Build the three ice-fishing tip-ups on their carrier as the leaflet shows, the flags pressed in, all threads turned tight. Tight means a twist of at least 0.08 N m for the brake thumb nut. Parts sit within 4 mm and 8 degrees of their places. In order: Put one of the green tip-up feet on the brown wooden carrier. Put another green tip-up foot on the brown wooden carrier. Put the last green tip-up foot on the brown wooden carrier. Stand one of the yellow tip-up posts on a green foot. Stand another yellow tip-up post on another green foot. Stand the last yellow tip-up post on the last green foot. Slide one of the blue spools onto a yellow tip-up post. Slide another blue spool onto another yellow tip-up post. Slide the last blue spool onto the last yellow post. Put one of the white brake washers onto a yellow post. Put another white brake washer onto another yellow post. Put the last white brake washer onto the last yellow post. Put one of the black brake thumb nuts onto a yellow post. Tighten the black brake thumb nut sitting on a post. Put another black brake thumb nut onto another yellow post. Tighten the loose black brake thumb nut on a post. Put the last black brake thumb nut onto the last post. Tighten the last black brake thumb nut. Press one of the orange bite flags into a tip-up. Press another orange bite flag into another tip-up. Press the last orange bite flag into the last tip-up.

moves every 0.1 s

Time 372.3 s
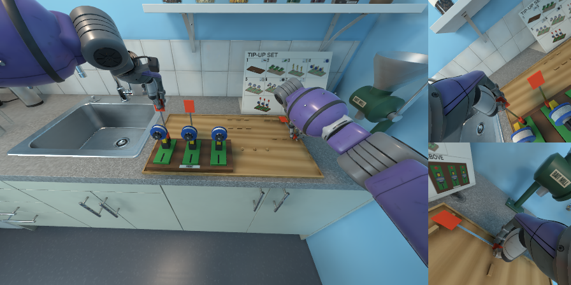C544 R591597366500600500600500497008t515535624i523558626m506559626r490540564e583552292 L460556355498600507495507400000t516458623i524448625m507448625r490457556e402505278 E502544

Rr500500497
Ri498489496m499488494r500500497
Rt502517494 Lt504468482i495516492m497517490
Rr500500497 Lt501488496i498506498m499506497
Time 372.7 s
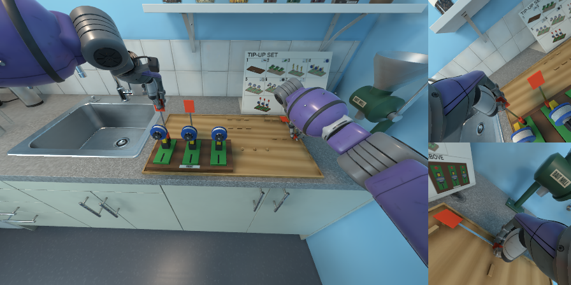C544 R591597366500600500600500497007t515537624i523558625m506559626r490540561e583552292 L460556355498600507495507400000t516458623i525448625m507448625r490457556e402505278 E502544

L499500500500499500500t500501500i499499500m500499500
Rr500501497 Li499498500
L500500500t500501500i500498500m500498500
Lt500501500i500498500m500498500
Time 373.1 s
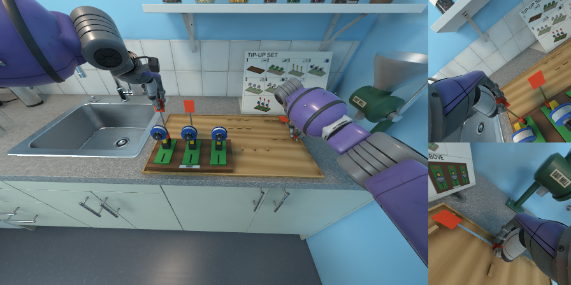C544 R591597366500600500600500497007t515536624i523558625m506559626r490541557e583552292 L460556355498600507496507400001t516461624i525446625m507446626r490457556e402505278 E502544

Rr500501499 Lt500505500i500495500m500493500r500501502
Lt500508500i500493500m499492500r500501505
L500499500r500503506
R499495500r500501499 L500492500t499503500i499497500r500502506
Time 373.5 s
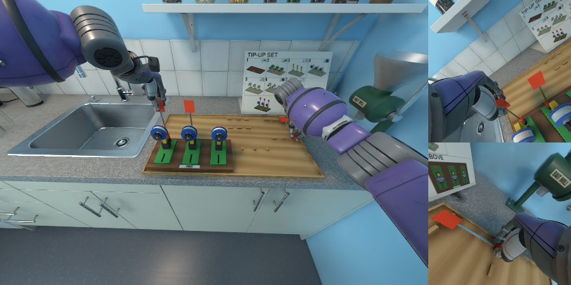C544 R591597366500600500600500497007t515536624i523558625m506559626r490542556e583552292 L460555355498600507496507400015t516468624i525439625m507438626r490459560e402504278 E502544

R498489499502499500500 L500484500499500499500r500501505
R493481498508496499500 L502476500498499497500
R489478495514492499500 L507473499497498495500r500500502
R480478492519490500500 L517475499497496493500e511486504
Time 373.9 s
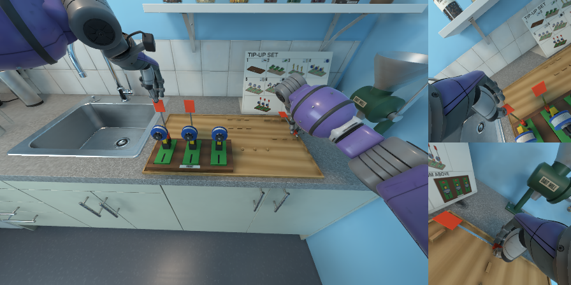C544 R588590365501599512600499503007t515536624i523557625m506558625r490543556e589553288 L462546355502600505497505400016t515469624i524438625m506437626r490460565e403502278 E502544

R473481489522489500500 L527480499495494491500
R468486487523488499500 L538487499494493489500
R465490485524488499500e519514479 L547492499493492487500
R464493483525489499500e515513481 L551494499492491486500
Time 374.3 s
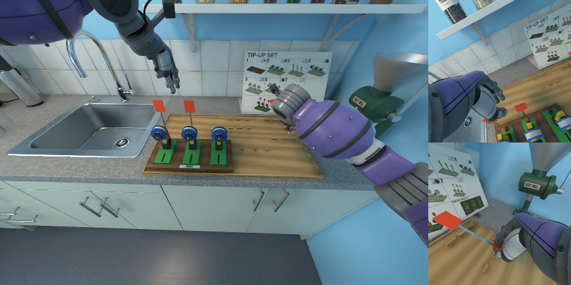C544 R575583361497589545598493519007t515536624i523557625m506558625r490543556e599559279 L478540354518598497508496400016t515469624i523438625m506437626r490460566e412497284 E502544

R464495481525490498500e510515482 L553495498492491485500e529494517
R464496478525490498500e506516483 L553496498493492485500e529495516
R464498477525490497500e503517484 L552498498493492485500e528498515
R465500478525491496500e499517488 L545504497493492487500
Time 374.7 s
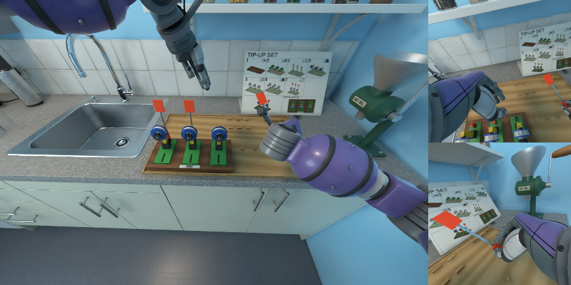C544 R559581353491567574594480529007t515536624i523557625m506558625r490543556e602566271 L502538353540591490518481403016t515469624i523438625m506437626r490460566e424495291 E502544

R465501479525492496500e494518491 L538510497494493489500
R463501482525492496500e487523492 L526513498496495492500
R463500486525492495500e482528491 L515511498498497494500
R470500491520494495500e482526490 L506507498499498497500
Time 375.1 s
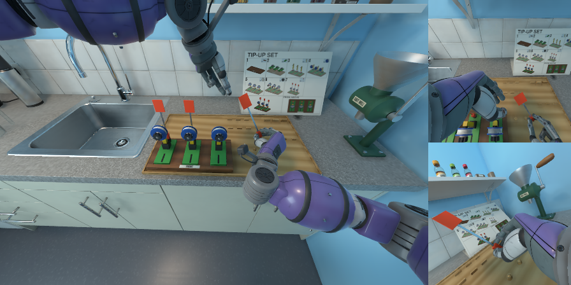C544 R543579346485537592588463529007t515536624i523557625m506558625r490543556e598575267 L514542352552584487522472407016t515469624i523438625m506437626r490460566e430498294 E502544

R480501495513496497500e485520491
R490500499507498498500e491511495
R497501500502500499500
hold
